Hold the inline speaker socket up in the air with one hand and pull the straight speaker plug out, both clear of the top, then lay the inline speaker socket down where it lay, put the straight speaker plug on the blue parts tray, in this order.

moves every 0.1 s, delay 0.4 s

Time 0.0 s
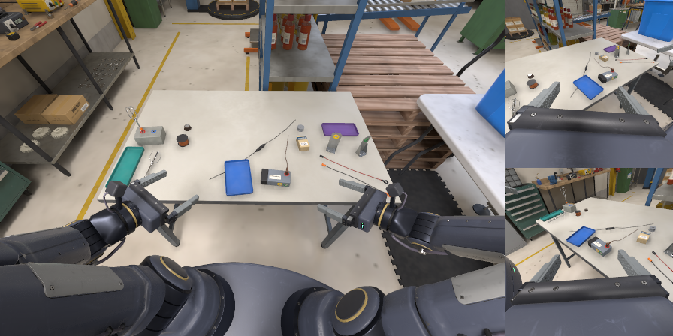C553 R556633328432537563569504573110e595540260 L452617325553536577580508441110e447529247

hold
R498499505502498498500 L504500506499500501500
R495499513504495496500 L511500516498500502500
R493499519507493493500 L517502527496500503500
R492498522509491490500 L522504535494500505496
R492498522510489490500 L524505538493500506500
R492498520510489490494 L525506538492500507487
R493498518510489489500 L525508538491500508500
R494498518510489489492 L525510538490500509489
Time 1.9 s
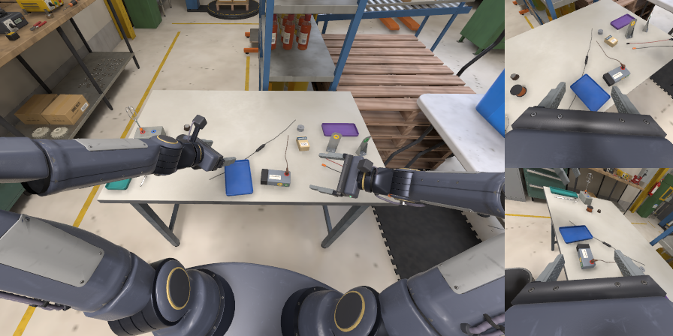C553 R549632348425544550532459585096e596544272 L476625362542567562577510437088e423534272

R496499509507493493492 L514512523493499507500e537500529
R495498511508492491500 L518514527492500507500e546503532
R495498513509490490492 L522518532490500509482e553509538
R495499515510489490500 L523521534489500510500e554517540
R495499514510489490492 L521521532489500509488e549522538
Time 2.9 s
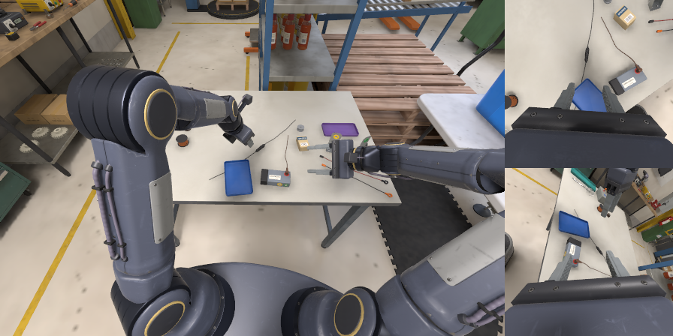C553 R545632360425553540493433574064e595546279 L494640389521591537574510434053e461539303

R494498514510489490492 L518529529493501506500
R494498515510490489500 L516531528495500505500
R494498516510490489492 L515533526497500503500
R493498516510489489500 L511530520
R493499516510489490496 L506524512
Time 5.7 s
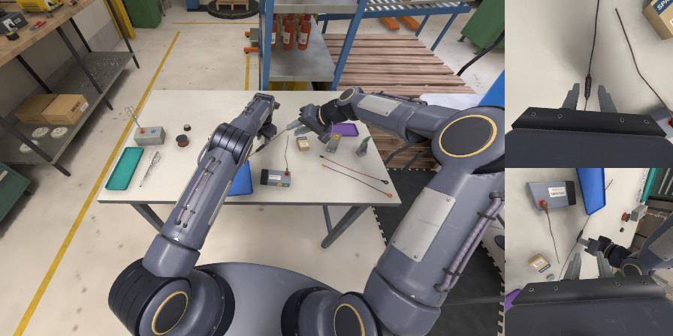C553 R535630391442574534422438502029e581553300 L512672417503599516572509431035e486591336

L500509500
L499505499500500500500
L499503500
hold
L500500499
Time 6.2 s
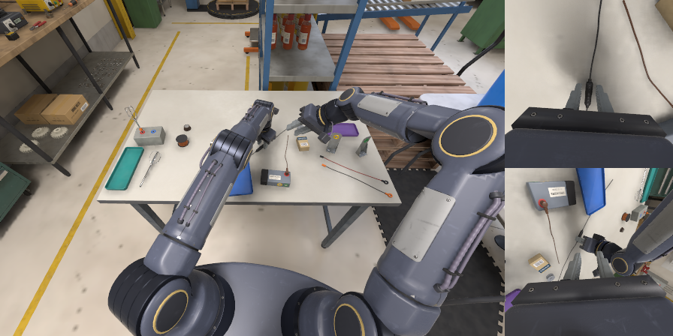C553 R535630391442574534422438502029e581553300 L512680418503599516572509432027e486598337

hold
L499499498500500500473
hold
hold
hold
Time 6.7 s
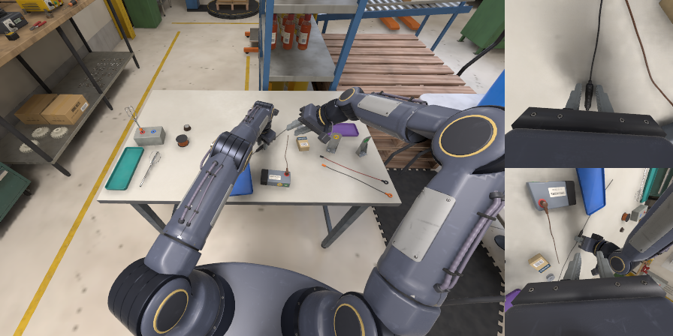C553 R535630391442574535422438502029e581553300 L512682419503599516572509432027e486600338

hold
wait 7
L496489497500499498500
L493479497499498495500
L490477497498497491500
L488483496496495487500
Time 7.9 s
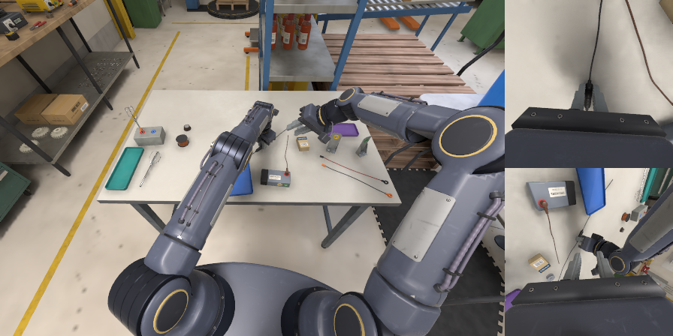C553 R535630391442574534422438502029e581553300 L512682418503599516572509432014e486600338

L488486497496495484500
L489487497496495484500
L490488497496494484500
R498500500 L491489497496494484500
R488505502 L491490497496495484500
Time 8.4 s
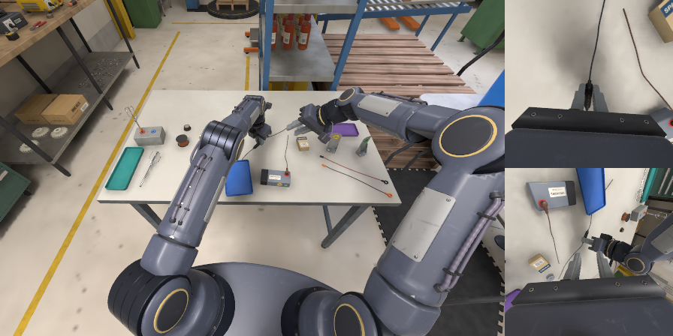C553 R535630391442574535422438502029e581553300 L508674418515598513576497435014e480590338

R477510506 L490490497496495484500
R466515509 L490490497496494484500
R461518511 L491489497496494484500
R457520512 L490488497496494484500
R458521512 L490488497496495484500
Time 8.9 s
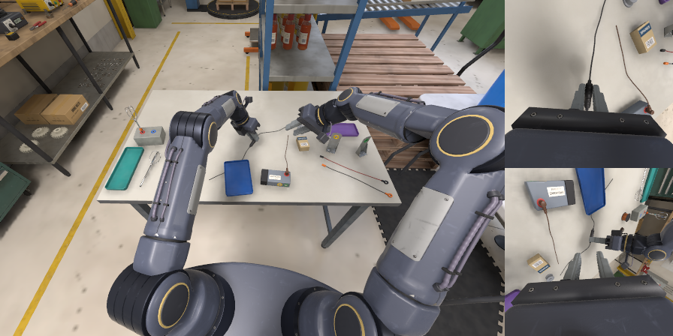C553 R533631391442574535422438502029e580553301 L503668417543590509577469445014e464584340

R459521512 L491487498496495484500
R461521512 L491486497496494484500
R467520510 L493484497497495486500
R476517508 L495484498497497490500
R489509504 L499491498498499495500
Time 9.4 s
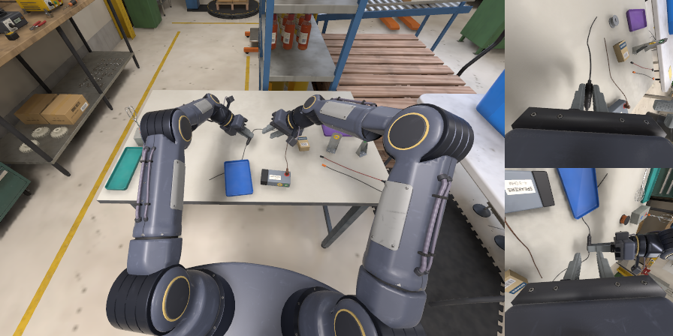C553 R512642398442574534421438502029e569561312 L498662416567573509569442457014e449583340

hold
hold
L501499499
hold
hold
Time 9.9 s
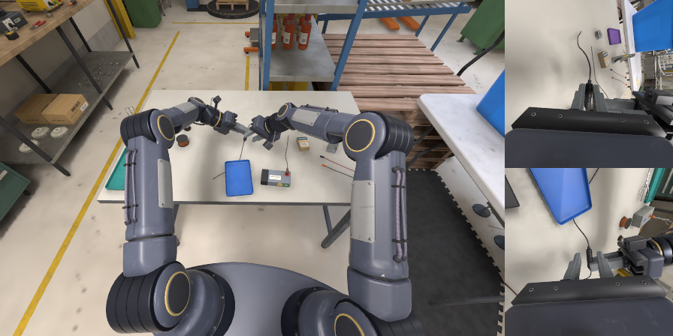C553 R496652403442574534421438502029e558570320 L494655415581558511558426466014e440584339

R502499499
L502499499
hold
hold
hold
R497505502
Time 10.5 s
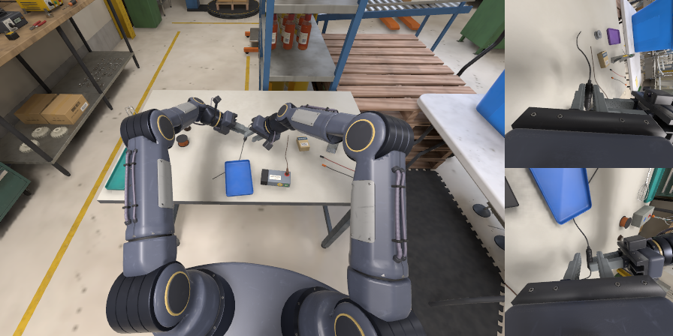C553 R497651403442574535421438502029e558570320 L495655415581558511558426466014e440584339

R493510505499500500496
R491511506
R491510504500500501492
R494508502
R497505502
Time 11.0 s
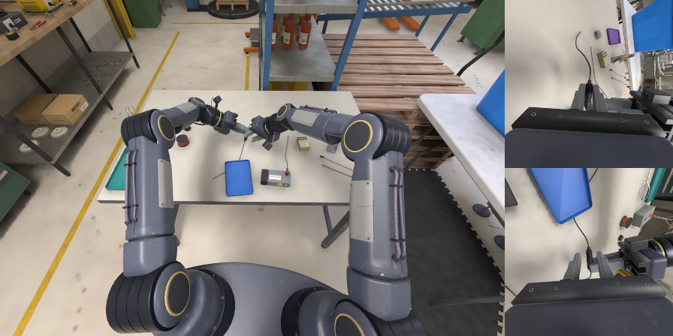C553 R496653404442574534421438502029e558571321 L495655415581558511558426465014e440584340

R498502501
R498501500
hold
hold
R501499499500500500479
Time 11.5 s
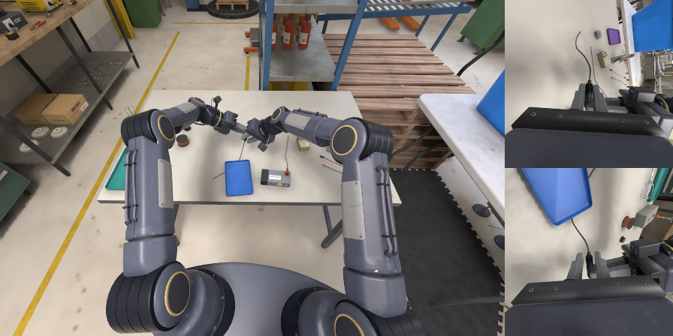C553 R492658407442574534422437502021e554576324 L495655415581558511558426466014e440584339

hold
hold
hold
hold
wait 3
R500500496
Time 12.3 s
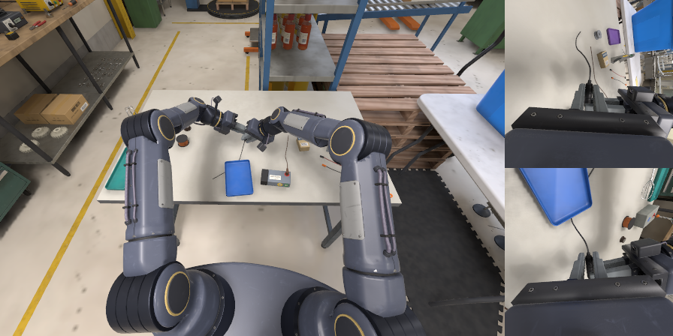C553 R492658407442574534422438502013e554577324 L495655415581558511558426466014e440584339

R499501493
R498501491 L501499499501499500500
R497502488
R496502486500499500500
R497502486
R498502488
R499501489 L500499499
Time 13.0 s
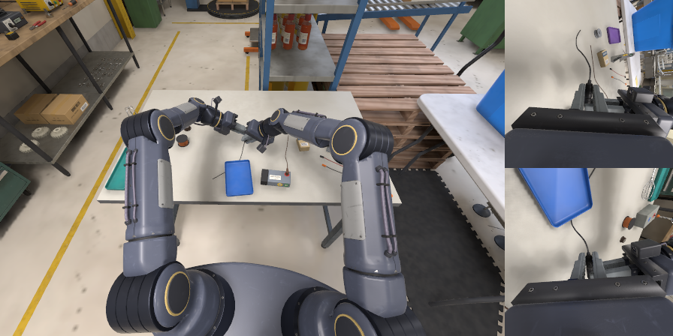C553 R492659406442574535422438503012e554576323 L495656414581558510558426466014e440584339

R502492493
R505483496
R507475500500500499500
R508470503500499498500
R507468506501498496500
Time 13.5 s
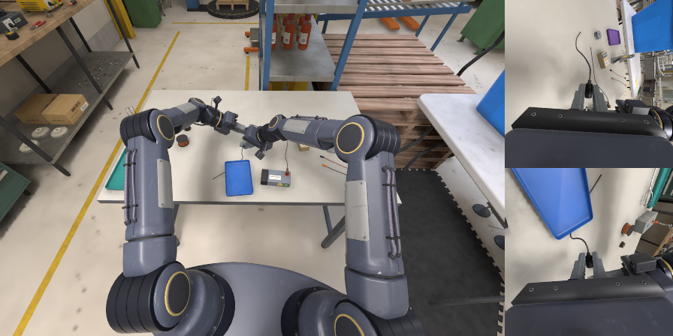C553 R490660400442574534422438502012e556573322 L495655415581558512558426465014e440583339

R506468507502498495500
R505468508503498493500
R505469509503497492500
R504468509503496491500
R503469508503497492500
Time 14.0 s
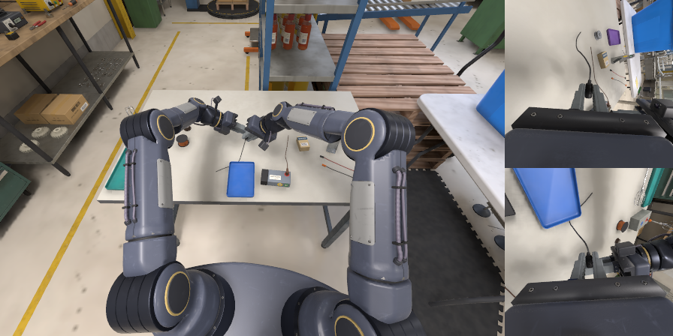C553 R493647401444576534420440501012e555565318 L495655415581558511558426465014e440584339

R502469506503497493500
R502469505503497493500
R502473503502498494500
R501478501501499496500
R501489499
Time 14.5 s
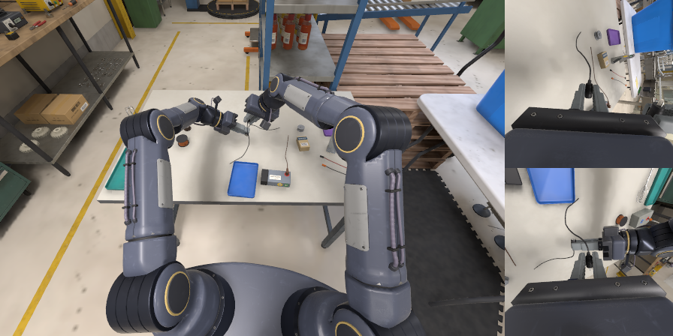C553 R495630406453581535412453493012e548560314 L495655415581558511558426465014e440584339

R500496499
hold
hold
hold
hold
